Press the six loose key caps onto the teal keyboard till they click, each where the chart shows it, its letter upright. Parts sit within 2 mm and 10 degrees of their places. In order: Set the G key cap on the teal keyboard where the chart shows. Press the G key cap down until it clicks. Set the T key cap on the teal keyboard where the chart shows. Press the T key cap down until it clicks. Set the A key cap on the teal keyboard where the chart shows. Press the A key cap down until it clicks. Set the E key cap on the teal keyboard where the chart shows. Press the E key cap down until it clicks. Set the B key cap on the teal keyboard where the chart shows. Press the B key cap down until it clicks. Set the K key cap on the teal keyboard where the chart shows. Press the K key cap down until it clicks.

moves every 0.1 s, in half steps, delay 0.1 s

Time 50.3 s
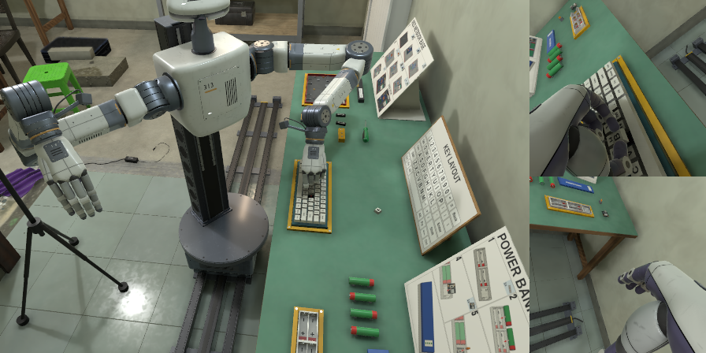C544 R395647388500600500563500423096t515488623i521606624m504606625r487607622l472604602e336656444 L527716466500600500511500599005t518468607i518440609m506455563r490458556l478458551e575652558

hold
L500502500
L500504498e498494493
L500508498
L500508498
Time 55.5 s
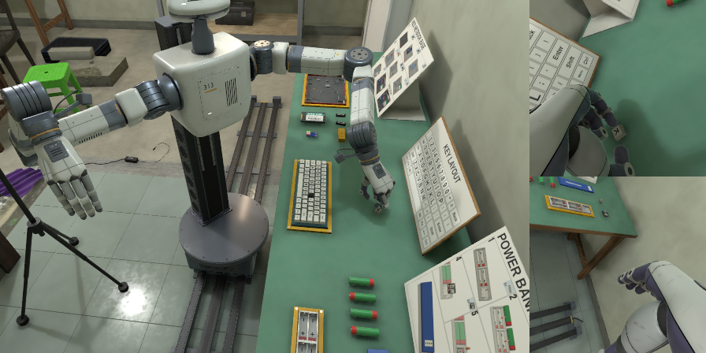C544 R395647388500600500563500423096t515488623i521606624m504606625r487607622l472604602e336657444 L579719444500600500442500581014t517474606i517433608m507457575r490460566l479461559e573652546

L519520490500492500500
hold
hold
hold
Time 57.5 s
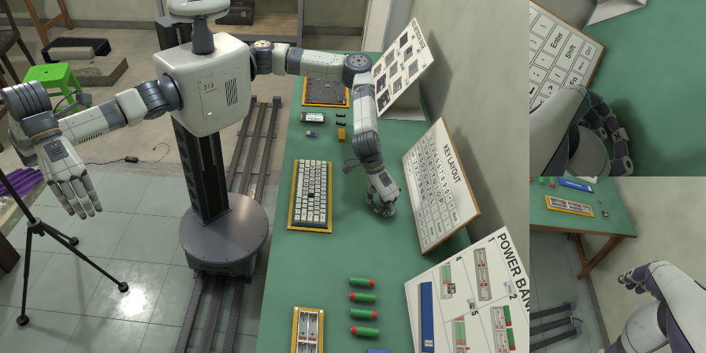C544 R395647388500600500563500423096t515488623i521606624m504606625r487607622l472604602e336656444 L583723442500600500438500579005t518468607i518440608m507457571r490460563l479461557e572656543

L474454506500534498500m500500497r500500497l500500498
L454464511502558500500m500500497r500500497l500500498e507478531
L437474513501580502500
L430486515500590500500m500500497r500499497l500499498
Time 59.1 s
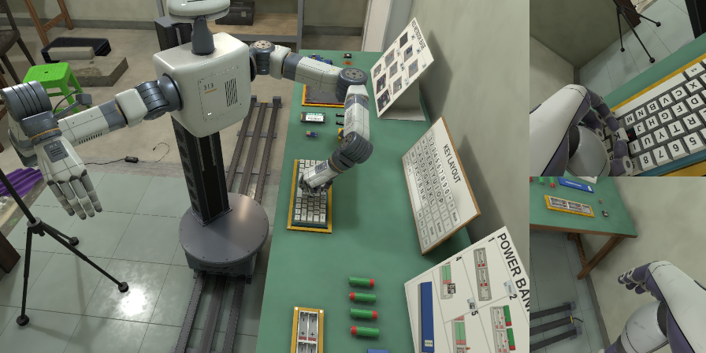C544 R395647388500600500563500423096t515488623i521606624m504606625r487607622l472604602e336657444 L531714452500600499600500495005t518468607i518440608m507455563r490457556l478458551e566662528

hold
L500502502
L500500502500500500500
hold
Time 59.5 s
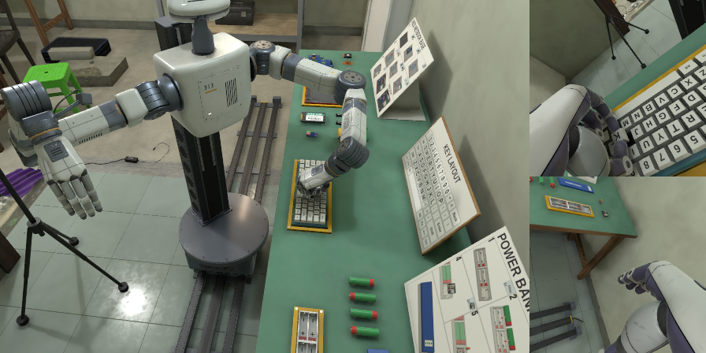C544 R395647388500600500563500423096t515488623i521606624m504606625r487607622l472604602e336657444 L530716453500600500599500489005t518468607i518440608m507455563r490457556l478458551e565663526

L500502500500502500500
L502506500500504500500
L502508500
L500508500
L500506500
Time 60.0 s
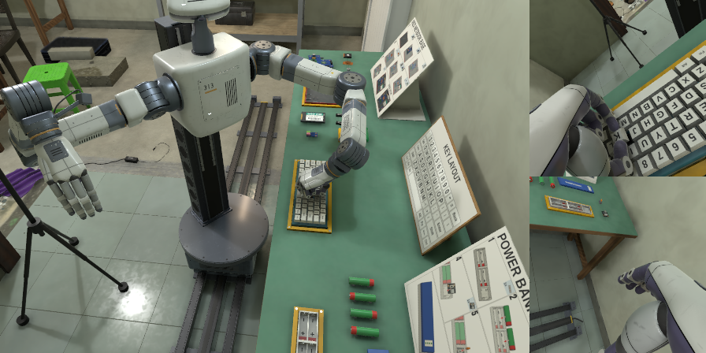C544 R395647388500600500563500423096t515488623i521606624m504606625r487607622l472604602e336657444 L530717453500600500599500487005t518468607i518440608m507455563r490457556l478458551e564664526

L500506500t499495497
L500504500t500498499i501503499
L500504500t500501500i500499500
Lt501503500i500497500
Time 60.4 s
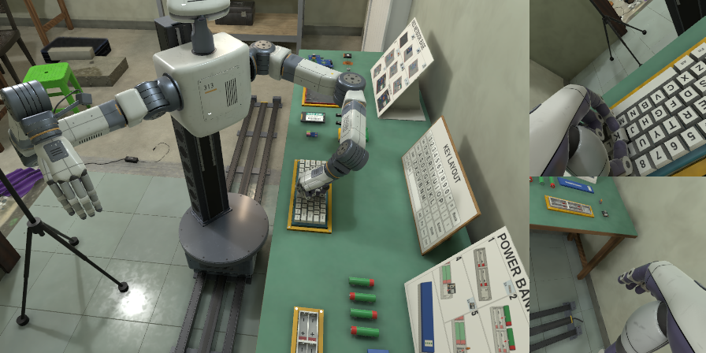C544 R395647388500600500563500423096t515488623i521606624m504606625r487607622l472604602e336657444 L530718453500600500599500487005t518468607i518440608m507455563r490457556l478458551e564665525

hold
Lt500502500
Lt500499500
hold
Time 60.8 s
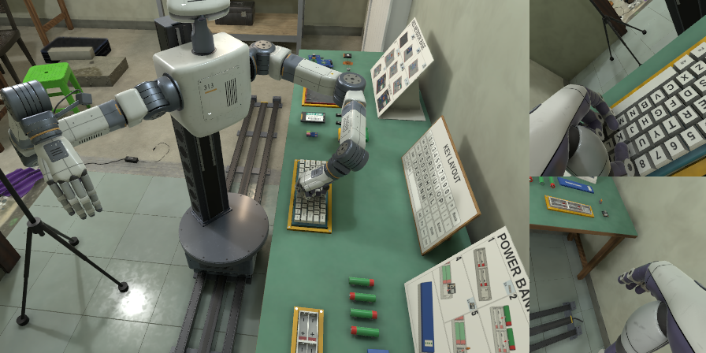C544 R395647388500600500563500423096t515488623i521606624m504606625r487607622l472604602e336657444 L530718453500600500599500487009t518470607i518438608m507455563r490457556l478458551e564665525

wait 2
L500496500t499498500i499501500m499502511r500503510l501503509
L500494500t500495498i501505498m500502510r500503509l501502508
L500494498t501489495i502511495m500501506r500501505l501501504
Lt502483491i504516491m500499498r500499498l500499498
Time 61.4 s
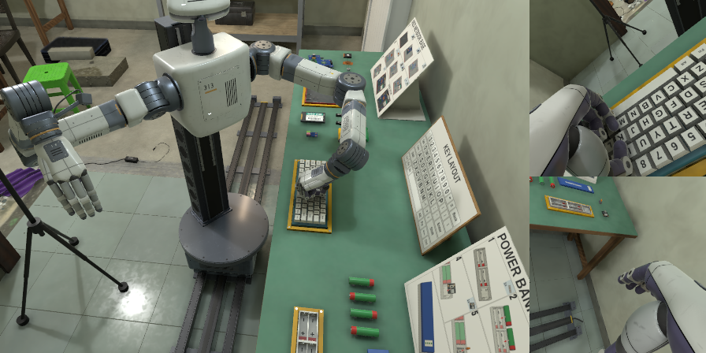C544 R395647388500600500563500423096t515488623i521606624m504606625r487607622l472604602e336657444 L530718453500600500599500487003t518467606i518440607m506457572r490460564l479461558e564664525

Lt499499502i500503502m500499502r500500502l500500501
Li500500505
Lt499503503i500500504l500501503
Lt500499501i500502501
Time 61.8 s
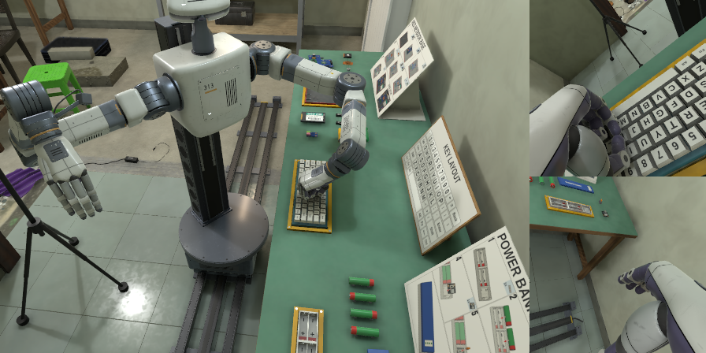C544 R395647388500600500563500423096t515488623i521606624m504606625r487607622l472604602e336657444 L530717453500600500599500487000t518462606i519447608m507456573r490460565l479461559e564664525

Lt500495500
Lt500495500
L500504500t500497498i500504498
L500508500t501495496i502507496m500500497r500500497l501500497
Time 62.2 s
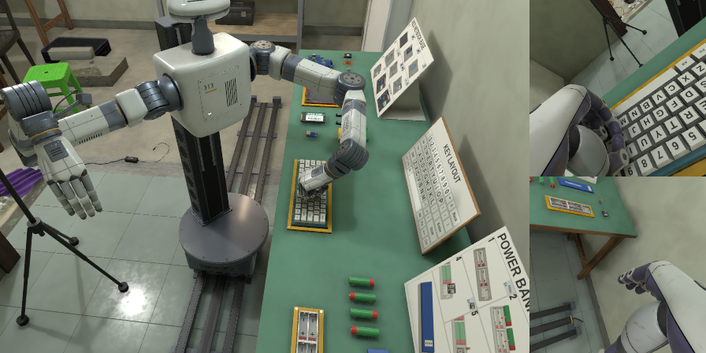C544 R395647388500600500563500423096t515488623i521606624m504606625r487607622l472604602e336657444 L530717453500600500599500487000t517460607i519448609m507456574r490460566l478461559e564664525

L500512500t501498498i501504498
L500512500t500498499m500500497r500500497
L501514502t501491495i500508495m500500497r500500497l500499498
L502514500t502484490i502514490m500500497
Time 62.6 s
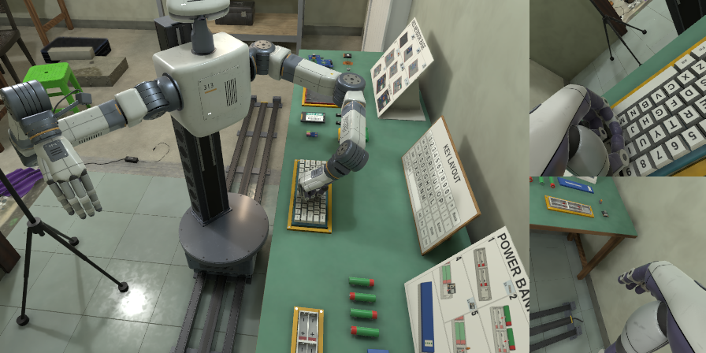C544 R395647388500600500563500423096t515488623i521606624m504606625r487607622l472604602e336657444 L530719453500600500599500487000t517460606i520450607m507456571r490460563l479461557e564665525

L502514500t503480487i503517487m500500497r500500497l501499498
Lm500500497r500499497l501499498
Lm500500497l501499498
Lm500500497r500499497l500500498
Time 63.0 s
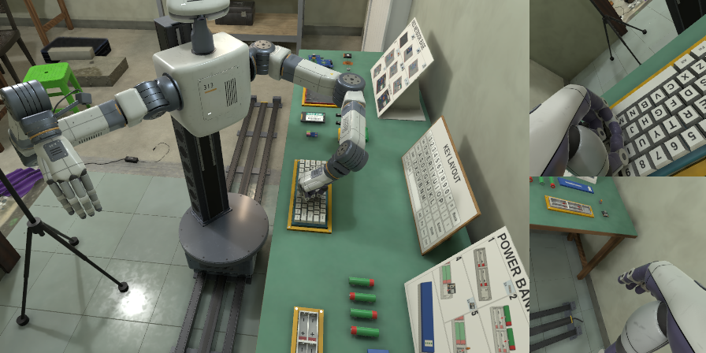C544 R395647389500600500563500423096t515488623i521606624m504606625r487607622l472604602e336657444 L529719453500600500599500487000t517459605i520450606m507456567r490459559l479460554e564665525

L502508500i503517488l500500498
L502488500t502491496i501507495m500500501r500500501l500500501
L500462502t498511505i498486504m500500506l500501502
L495428505t498526507i497474506r500501505l500501506e507460504
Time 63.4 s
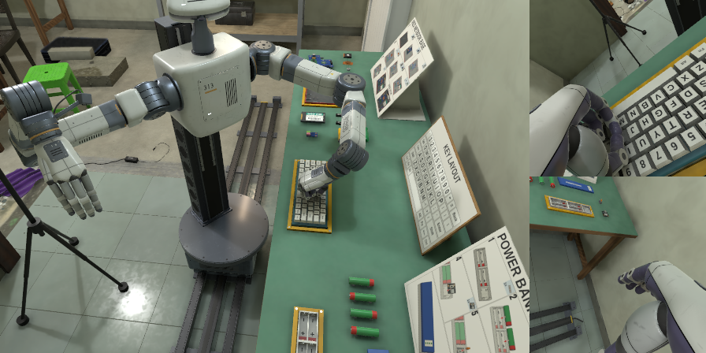C544 R395647388500600500563500423096t515488623i521606624m504606625r487607622l472604602e336657444 L530717453500600500599500487000t517459606i520450607m507456565r490459558l479460553e564665525

L489408512t498528506i497470506m500500506l500500504
L484400521t498518502i496480502m500500505l500500503
L478398528t500509499i498491500r500500502l500500502
L475408533r500500502e510452519
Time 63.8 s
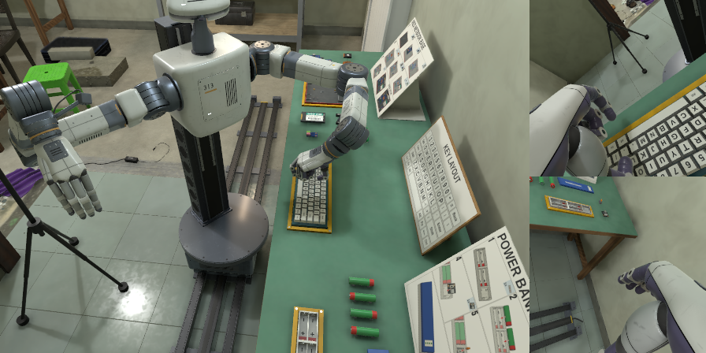C544 R395647388500600500563500423096t515488623i521606624m504606625r487607622l472604602e336657444 L527698456500600499599500487032t515485612i516420613m507456573r490460563l478460558e566657527

L473418534r500500502
L478438529r500500502l501500501
L484454523r500500502
L490474516
